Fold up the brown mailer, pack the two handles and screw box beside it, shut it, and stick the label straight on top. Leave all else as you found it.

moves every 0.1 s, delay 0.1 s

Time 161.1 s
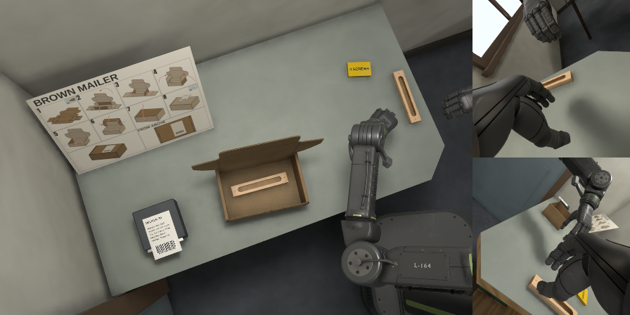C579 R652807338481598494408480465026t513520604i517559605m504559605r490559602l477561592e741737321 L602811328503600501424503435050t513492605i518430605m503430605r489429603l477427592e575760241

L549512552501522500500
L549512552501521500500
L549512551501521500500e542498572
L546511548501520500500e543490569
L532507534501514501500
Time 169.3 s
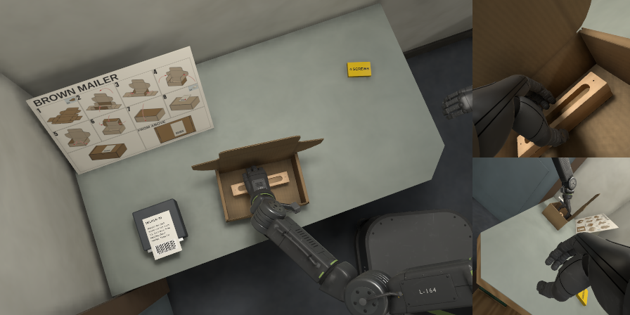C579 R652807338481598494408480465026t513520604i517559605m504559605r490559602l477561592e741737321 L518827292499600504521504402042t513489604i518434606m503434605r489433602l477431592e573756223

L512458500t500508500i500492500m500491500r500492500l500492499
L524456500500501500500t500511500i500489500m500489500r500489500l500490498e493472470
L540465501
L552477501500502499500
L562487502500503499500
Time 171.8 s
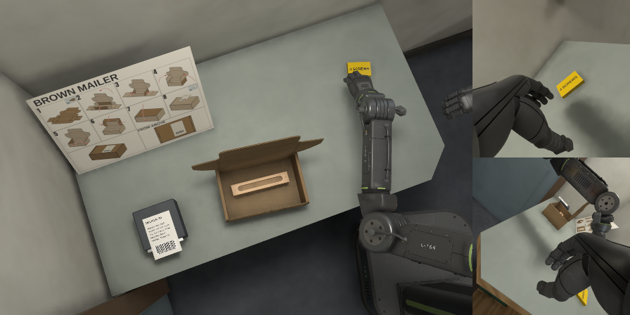C579 R652807338481598494408480465026t513520604i517559605m504559605r490559602l477561592e741737321 L589816358500600503507503400065t513500604i518422606m503422605r489422602l477421590e589771258

L520507563501502500500
L515504545
L509502524
hold
hold
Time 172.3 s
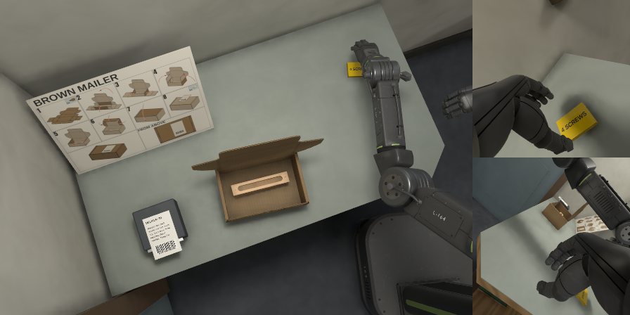C579 R652807338481598494408480465026t513520604i517559605m504559605r490559602l477561592e741737321 L596819380500600503504503400065t513500604i518422606m503422605r489422602l477421590e600766281

hold
hold
hold
hold
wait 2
L502517501500501500500
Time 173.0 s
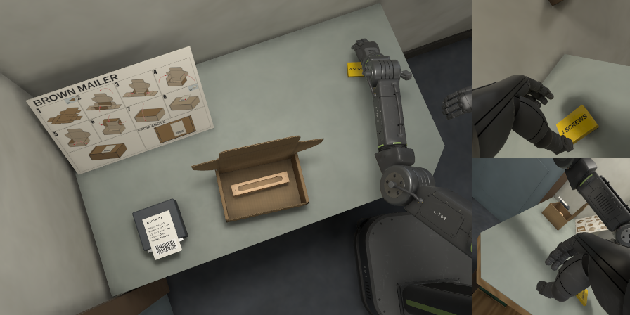C579 R652807338481598494408480465026t513520604i517559605m504559605r490559602l477561592e741737321 L596819381500600504504504400065t513500604i518422606m503422605r489422602l477421590e600766282

L503533503
L503540503
L502534502500500501500
L502521500
hold
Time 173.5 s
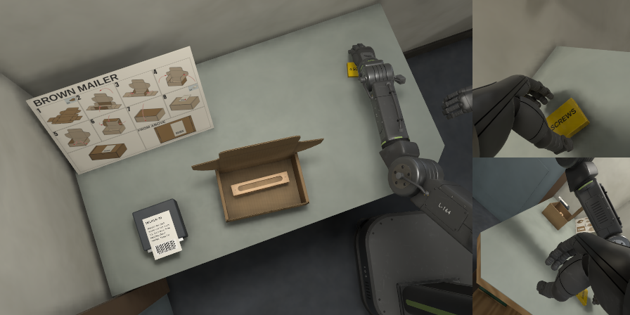C579 R652807338481598494408480465026t513520604i517559605m504559605r490559602l477561592e741737321 L596831382500600503503503400065t513500604i518422606m503422605r489422602l477421590e605765286

hold
Lt500497500i500502500m500503500r500503500l500508502
Lt500491500i500507500m500509500r500508500l500510502
Lt500488500i500511500m500512500r500512500l500509501
Lt500488500i500511500m500511500r500512500l500506500
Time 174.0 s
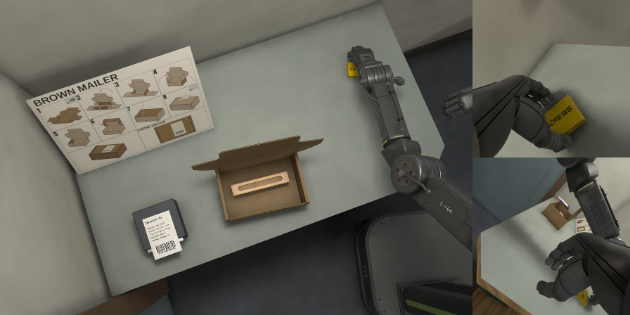C579 R652807338481598494408480465026t513520604i517559605m504559605r490559602l477561592e741737321 L596833382500600503503503400055t513494605i518427606m503428605r489427602l477429592e606764288

Lt500496500i500504500m500505500r500505500l500505500
Lt500502500i500505500m501500500r500504500
Lt500496500i500503500m501501500r500504500l500504500
Lt501489499i500505499m500503499
Lt501483498i500506499m500504499
Lt501485498
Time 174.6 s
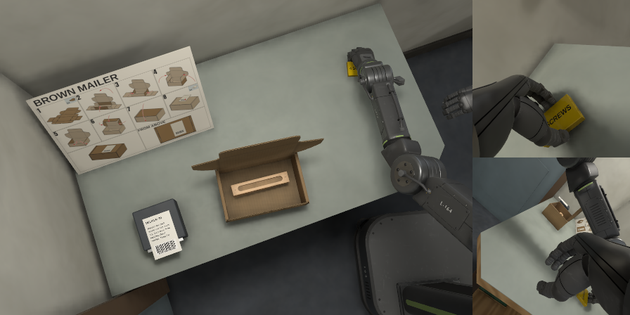C579 R652807338481598494408480465026t513520604i517559605m504559605r490559602l477561592e741737321 L596833382500600503503503400041t513489605i518435606m504435605r489438602l477437592e606764288

Lt500487498i499508499m500505500r500503500l500503500
Lt500493499i499505499m500504500r500502500
Lt500493499i500505499m500505499r500502500
Lt500492498i500506499r500502500
Lt501489498i500507499m500506499l500502500
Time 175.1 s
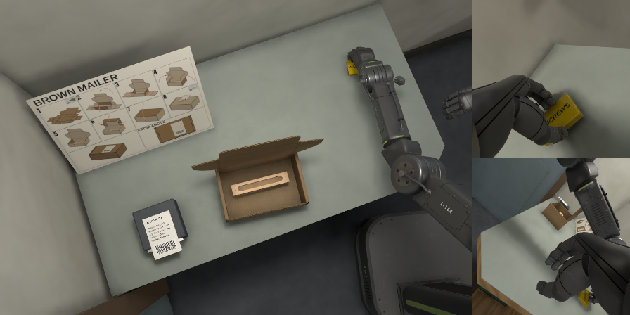C579 R652807338481598494408480465026t513520604i517559605m504559605r490559602l477561592e741737321 L597832382500600504503504400036t513485604i518437605m503435605r489440602l477440592e606764288

L497498487i500506499r500502499
L491493468500499500500
L486487449500498500500t500490498
L483482437t500490499
L483479433500498499500t500491499
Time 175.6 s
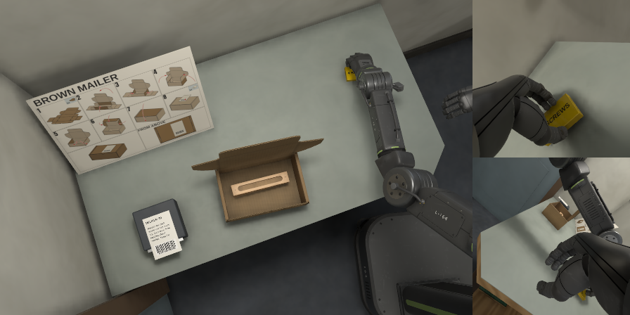C579 R652807338481598494408480465026t513520604i517559605m504559605r490559602l477561592e741737321 L593830372499600504505504400036t513485604i518437605m503436605r489443601l477442592e598771271

L483480434499498499500t501492499i500505500
L484480435499497500500t501492499m500505499
L483481435t501494499i500504500r500499501
L483481434499498500500t500495499i500503499m500504499
L483480434499498499500t500497499i500502499e478484437
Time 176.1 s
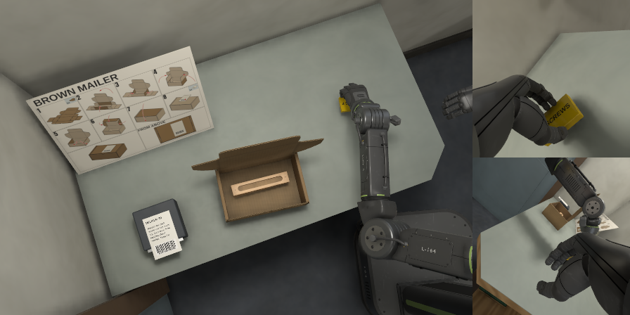C579 R652807338481598494408480465026t513520604i517559605m504559605r490559602l477561592e741737321 L586822346499600504508504400036t513485604i518437606m503436605r489443602l477442592e586771244

L483480435499498499500t500497500i500501500e481480438
L483481435500498500500t500495500i500502500r500501500e484476439
L483481435500497500500t500492499i500503500
L483481435
L481481436499498500500t500493499m501504499r500501500
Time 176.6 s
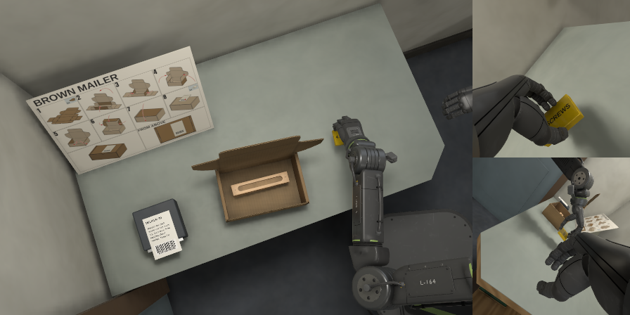C579 R652807338481598494408480465026t513520604i517559605m504559605r490559602l477561592e741737321 L580815322500600504511504401037t513486604i518438605m503436605r489443602l477442592e580763223

L479482439499498500500t500495500
L473484446499497500500
L465487456t500496500i500502500
L455491469499497500500m500504499e497477480
L445495481t500497500i500501500e496488494
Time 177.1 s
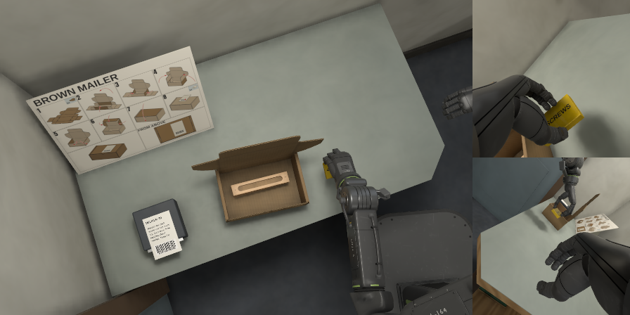C579 R652807338481598494408480465026t513520604i517559605m504559605r490559602l477561592e741737321 L570809299500600504515504401037t513486605i518438606m504436605r489444602l477442592e579749201

L438497489500497501500e497501505
L434499494t500498500m500503500e492502513
L433499495500497501500
L432500496
L432499496500497500500
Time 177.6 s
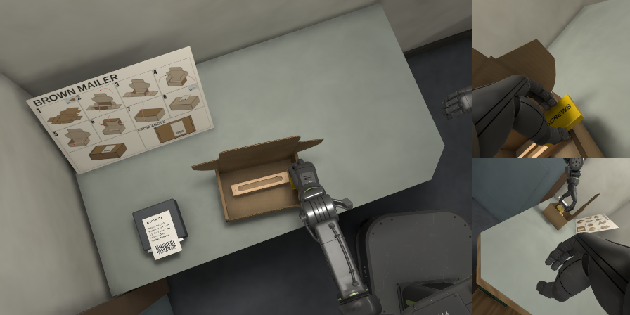C579 R652807338481598494408480465026t513520604i517559605m504559605r490559602l477561592e741737321 L545808293500600503518503402037t513487605i518438606m504436606r489444602l477442592e576746203

L432500497500497501500
L444499497
L465499498
L485498498500499501500t500498499
hold
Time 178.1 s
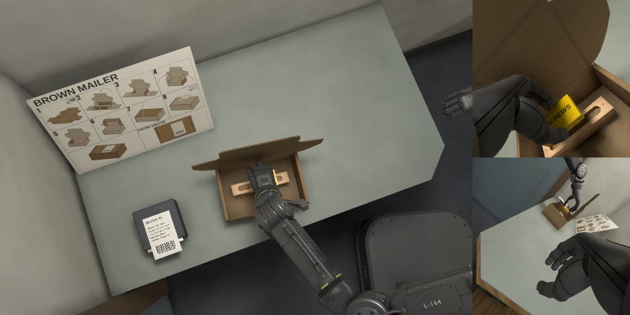C579 R652807338481598494408480465026t513520604i517559605m504559605r490559602l477561592e741737321 L520808292500600504521503402037t513487605i518438606m504437606r489444602l477442592e570746214

Lm500502499
Lt500498500
L501503500
L501517500t500496500
L502533499t501495500i500501500
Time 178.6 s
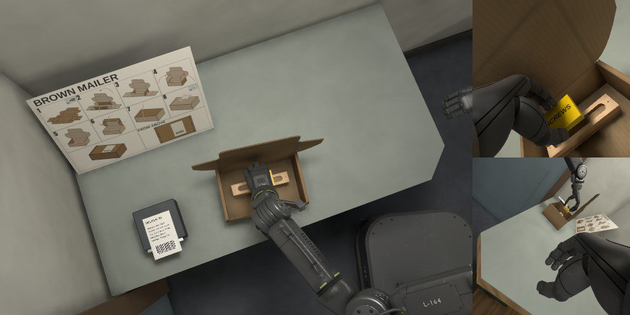C579 R652807338481598494408480465026t513520604i517559605m504559605r490559602l477561592e741737321 L519808292499600503521504402037t513487604i518438606m503437606r489444602l477442592e570746214

L502539498t501496500
L502534499t500497500
L501521499t500499500i500501500m500501500
Lt500501500i500499500m500499500r500499500l500499500
Lt500502500r500498500l500498500
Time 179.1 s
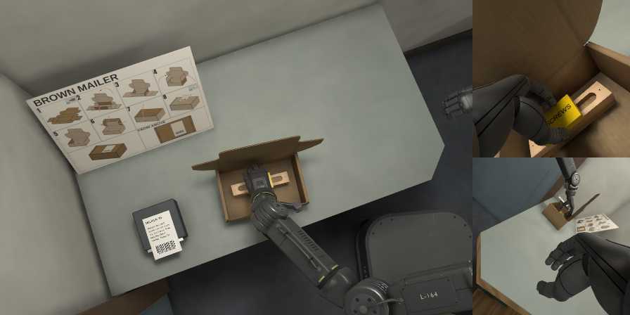C579 R652807338481598494408480465026t513520604i517559605m504559605r490559602l477561592e741737321 L519821292500600504521504402037t513487605i518438606m503436606r489444602l477442592e572753219

Lt500503500i500498500m500498500r500497500l500497500
Lt500503500i500497500m500497500r500497500l500497500
Lt500505500i500492500m500494500r500493500l500493500
Lt500507500i500488499m500491500r500486500l501487500
Lt500505500i500491500m500494500
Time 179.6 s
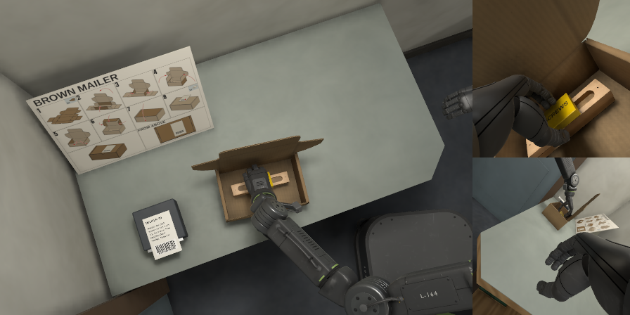C579 R652807338481598494408480465026t513520604i517559605m504559605r490559602l477561592e741737321 L519822292499600504521504402045t513491605i518433606m503432606r489439602l477437592e572753220

Li500497500r500491500
Ll500499500
hold
hold
L501484500l500499500
L501470499
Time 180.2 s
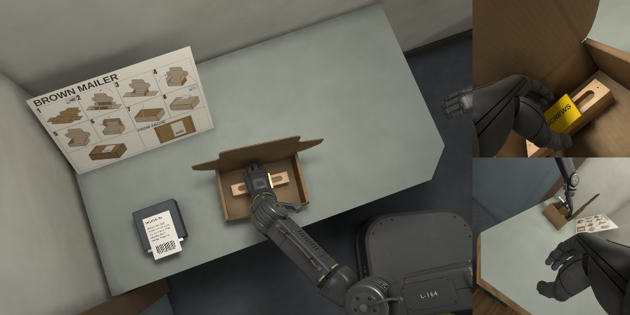C579 R652807338481598494408480465026t513520604i517559605m504559605r490559602l477561592e741737321 L519822292499600503521504402057t513496605i518426606m503426606r489426602l477426592e572753219

L502457497l500499500
L502456495l500499500e492476482
L502467496
L502482498
hold
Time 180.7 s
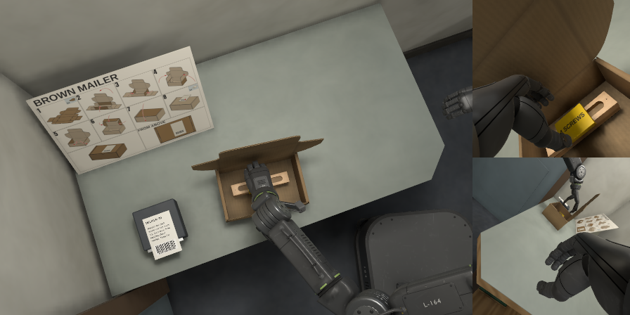C579 R652807338481598494408480465026t513520604i517559605m504559605r490559602l477561592e741737321 L519807291499600503521504402057t513496605i518426606m503426606r489426602l477424592e570745213

hold
hold
hold
B498502500
B493507500
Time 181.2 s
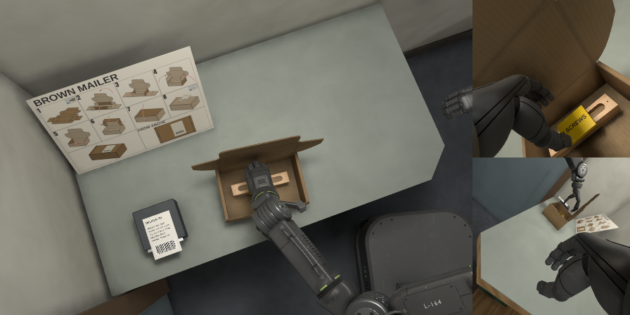C579 R652807338481598494408480465026t513520604i517559605m504559605r490559602l477561592e741737321 L519807291499600503521504402057t513496605i518426606m503426606r489426602l477424592e570745213

B485515500
B477523500
B469531501
B462537501
B457542501
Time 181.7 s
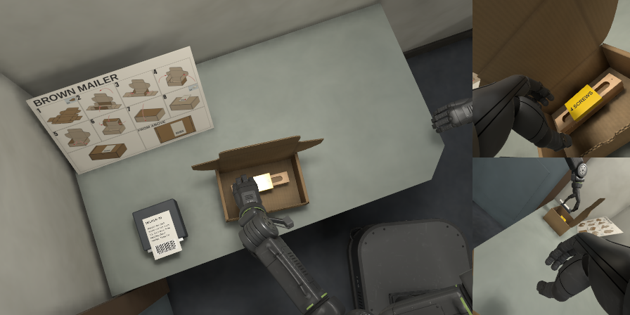C579 R642807326481598494408480465026t513520604i517559605m504559605r490559602l477561592e733737311 L509807279499600503522503402057t513496605i518426606m503426606r489426602l477424592e562745203

B454545501
B452548501
B451549501
B451548500
B453546501
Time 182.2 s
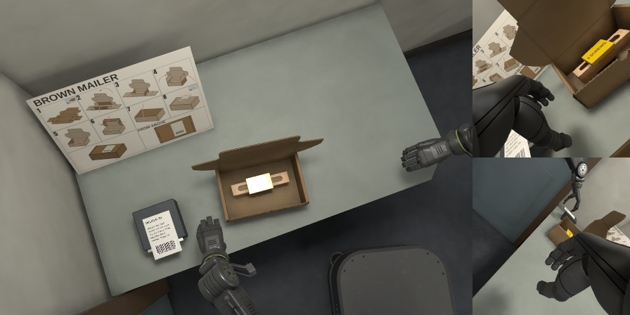C579 R619807299481598494408480465026t513520604i517559605m504559605r490559602l477561592e711737286 L486807252499600503522504402057t513496605i518426606m503426606r489426602l477424592e540745177

B456543501
B461539501
B467533500
B474526500
B481519500
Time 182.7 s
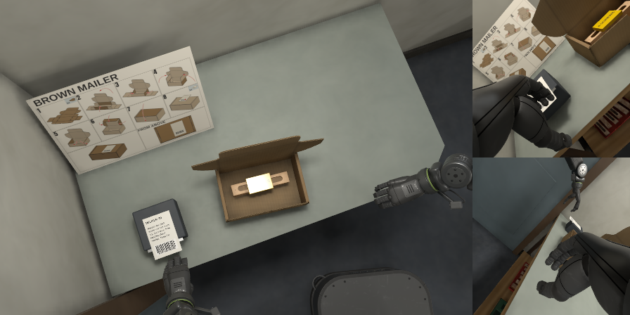C579 R600806276481598494408480465026t513520604i517559605m504559605r490559602l477561592e691737262 L468807229499600504522504403057t513496605i518426606m503426606r489426602l477424592e521745153

B489511500
hold
hold
hold
hold
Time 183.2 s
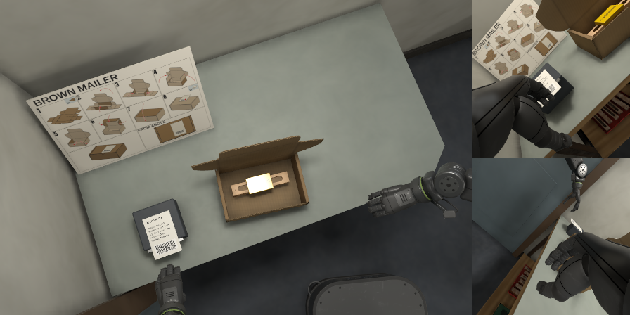C579 R597807273481598494409480465026t513520604i517559605m504559605r490559602l477561592e686737256 L465807225499600503522504403057t513496605i518426606m503426606r489426602l477424592e516745147

hold
hold
hold
hold
L523497508501503500500
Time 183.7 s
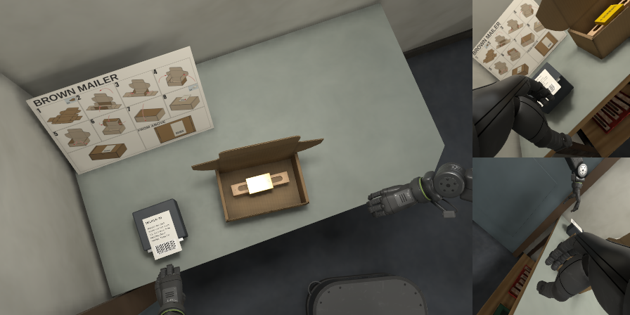C579 R597807272481598494409480465026t513520604i517559605m504559605r490559602l477561592e686737256 L464807225499600504522504403057t513496605i518426606m503426606r489426602l477424592e516745147

L543495515503505500500
L561494521504507500500
L566493522504508500500
L568493523504509500500
L568494524504509499500
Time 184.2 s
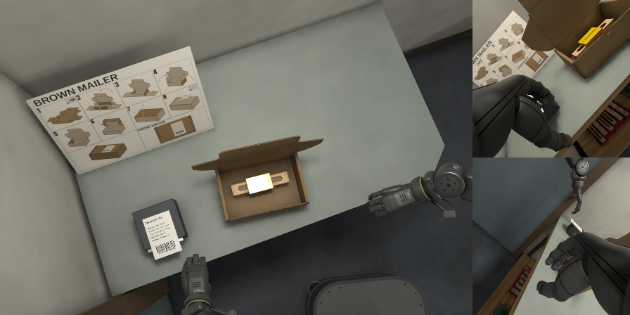C579 R597807272481598494409480465026t513520604i517559605m504559605r490559602l477561592e686737256 L483805232499600507514507401057t513496605i518426606m503426606r489426602l477424592e518745143

L568493524505509499500e504506499
L568493524505509499500
L568493524505508499500
L568493524504508499500
L568493524504508499500
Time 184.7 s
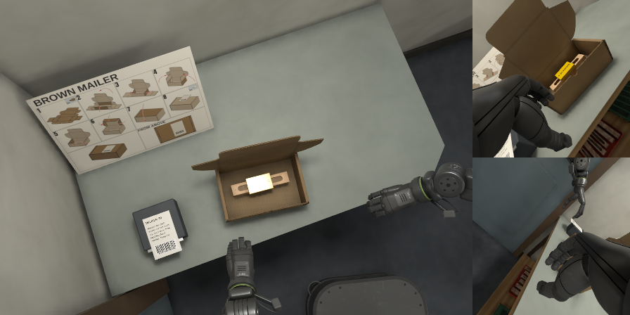C579 R597807272481598494409480465026t513520604i517559605m504559605r490559602l477561592e686737256 L510803243500599513503513401057t513496605i518426606m503426606r489426602l477424592e521748141

L568493524504509499500
L568494524505509499500
L568493524505509499500
L568494524504509500500
L568493525504509500500
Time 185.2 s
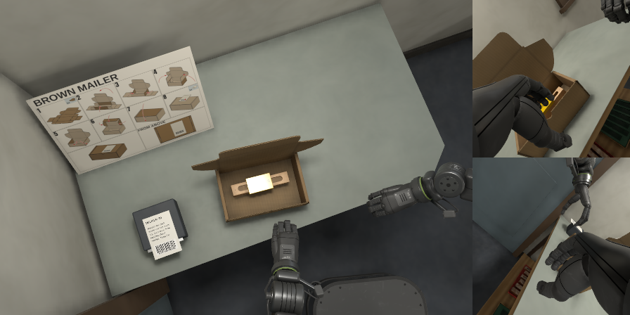C579 R597807272481598494409480465026t513520604i517559605m504559605r490559602l477561592e686737256 L537801253503598518491518402057t513496605i518426606m503426606r489426602l477424592e525758147

L567493525504508500500
L567493524505508499500
L567493524505509499500e530532534
L564493523504509499500e531529534
L547495516e523520526
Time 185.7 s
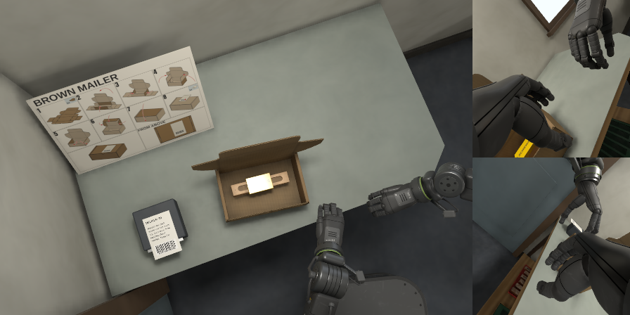C579 R597807272481598494409480465026t513520604i517559605m504559605r490559602l477561592e686737256 L565798264505597523479524405057t513496605i518426606m503426606r489426602l477424592e534771160

L526497508502503500500
hold
R500499498
L501499499
hold
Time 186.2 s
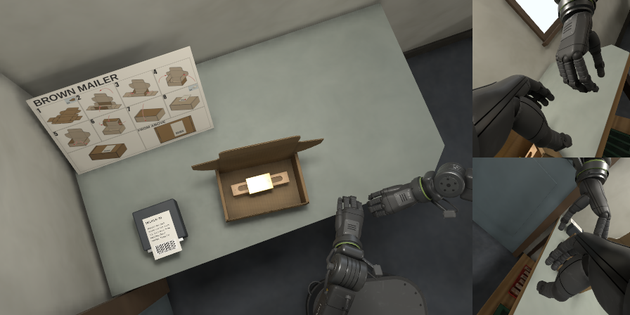C579 R597807272481598494409480465026t513520604i517559605m504559605r490559602l477561592e686737256 L573797267506597525476526407057t513496605i518426606m503426606r489426602l477424592e540776166

B501503500
B504511500
B508523499
B512536499
B515546499
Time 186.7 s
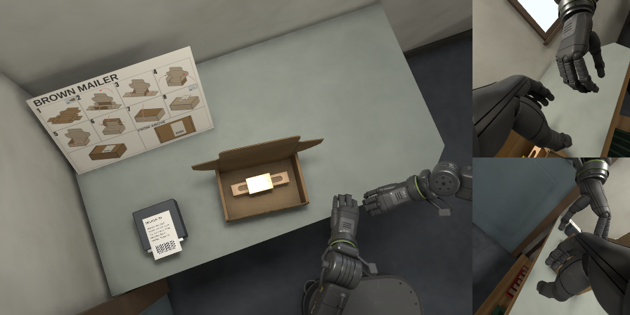C579 R592806274480598494409480465026t513520604i517559605m504559605r490559602l477561592e682737257 L569797269506597525475526407057t513496605i518426606m503426606r489426602l477424592e535776167

B517554499
B519558498
B520560498
B519559498
B517555499
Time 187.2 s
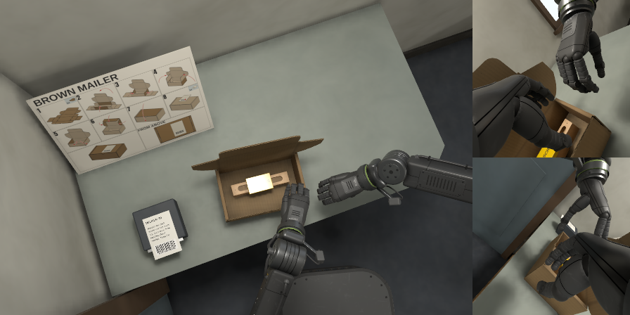C579 R559807282481598494408480465026t513520604i517559605m504559605r490559602l477561592e648737265 L535797277507597525475526407057t513496605i518426606m503426606r489426602l477424592e500776176

B515548499
B513538499
B509527499
B505515500
hold
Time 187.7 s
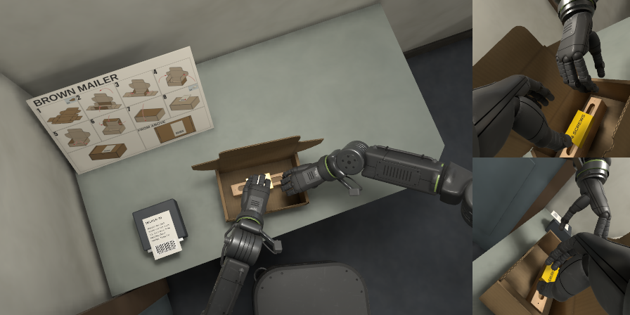C579 R540807286481598494408480466026t513520604i517559605m504559605r490559602l477561592e631737269 L517798282507597525475526407057t513496605i518426606m503426606r489426602l477424592e483776180

hold
hold
hold
hold
hold
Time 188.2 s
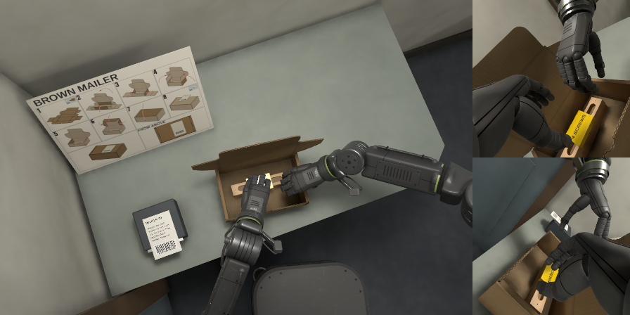C579 R541807286481598494408480466026t513520604i517559605m504559605r490559602l477561592e630737269 L517797281507597525475526407057t513496605i518426606m503426606r489426602l477424592e482776180

hold
hold
hold
Le513507499
Le527514497
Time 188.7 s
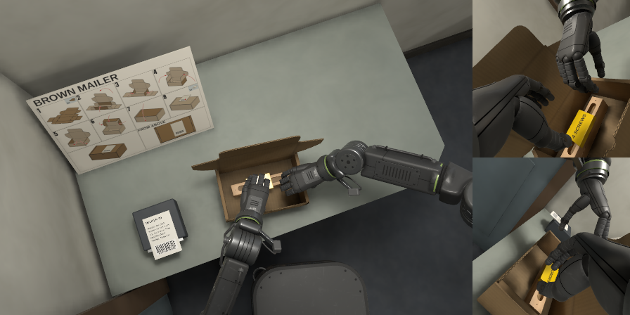C579 R540807286481598494408480466026t513520604i517559605m504559605r490559602l477561592e629737269 L517797281507597525475526407057t513496605i518426606m503426606r489426602l477424592e482776180

Le538519496
Le540518497
hold
hold
hold
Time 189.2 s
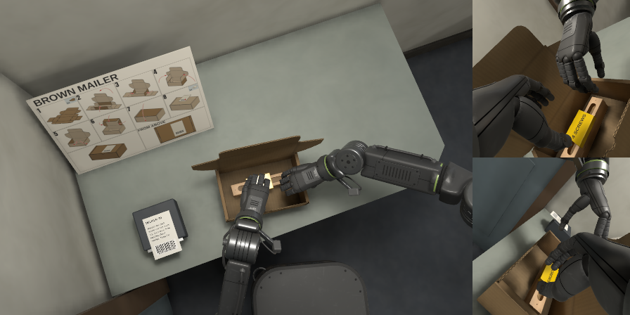C579 R541807286481598494408480466026t513520604i517559605m504559605r490559602l477561592e629737269 L517797281507597525475526407057t513496605i518426606m503426606r489426602l477424592e494782179

hold
hold
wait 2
Re502513495
R500499499e504525489
Re505535484
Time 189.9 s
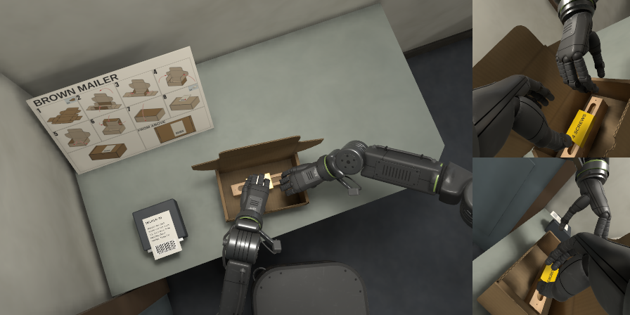C579 R540806286481598494408480466026t513520604i517559605m504559605r490559602l477561592e630738269 L517797281507597525475526407057t513496605i518426606m503426606r489426602l477424592e495782179

Re503538481
Re499539478
Re495539476
Re491538474
Re486537472
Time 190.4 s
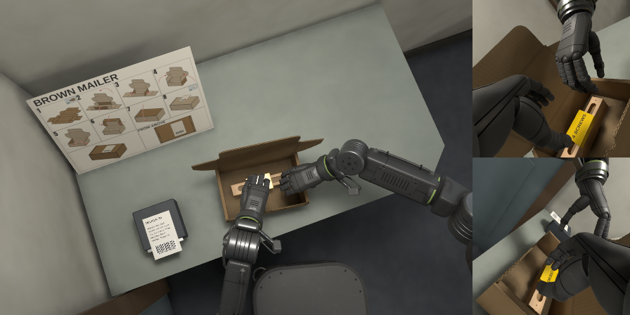C579 R540806286481598494408480465026t513520604i517559605m504559605r490559602l477561592e631753261 L517797281507597525475526407057t513496605i518426606m503426606r489426602l477424592e495782179

R503500500500501501500t500497501i500503500m500503500r500503500l500504500e486533472 L499500499500501500500t500498500i500501500m500503500r500502500l500503500
R510498502497506504500t500491501i500509500m500509500r500509500l500509500 L493503497501507499500t500496500i500503500m500505500r500504500l500505500e485494498
R517496506495512508500t500486500i500514500m500514500r500512500l500514499 L486507495502514498500i500504500m500505500r500504500l500504500e469486496
R522493508492516511500t500486500i500514500m500514500r500513500l501512499 L480510493503520498500t500496500i500504500r500504500l499500499
R524492509491518513500r500509500e524516479 L477511493503522497500t500496500i500504500l499498498
